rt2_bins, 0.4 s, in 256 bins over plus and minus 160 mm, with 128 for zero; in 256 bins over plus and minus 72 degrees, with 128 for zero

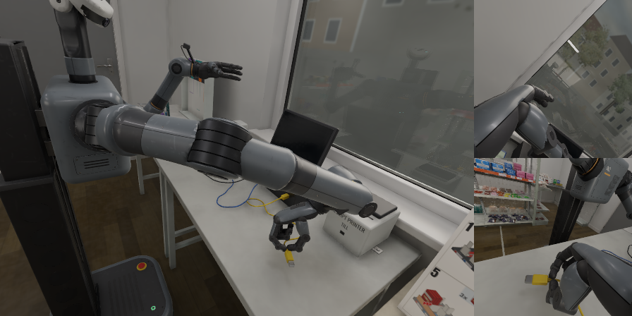R 419 -505 853, -24 -28 -93, -67 74 -5, 0, tips 17 35 108, 24 50 109, 6 44 68, -13 41 60. L 561 75 1211, 35 -93 -9, -94 -35 -5, 96, tips 17 13 122, 29 -106 123, 6 -107 125, -18 -107 121. Base. Camera 55 -782 1316, 50 74 -44, 85 -52 9

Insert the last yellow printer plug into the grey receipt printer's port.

0 142 124 129 130 124 182 255 128 130 127 128 126 127 128 128 126 128 129 127 128 128 128 128 128 128 0 128 128 128 128 128 128 128 128 128 128 128 128 128 128 128
